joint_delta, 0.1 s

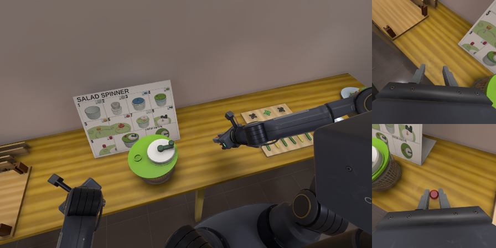R joints 26 36 63 127 83 -43 71, 445 -38 136, 57 30 -77, 48 -88 1, 22. L joints 121 56 124 124 84 -75 55, 326 516 186, 49 41 -76, 64 -77 0, 45. Torso joints 523. Base. Camera -1 212 840, 62 -15 -77, -26 -97 -2

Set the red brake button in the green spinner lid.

R474482548446626486386497 L500501499501499501500500 B500500500
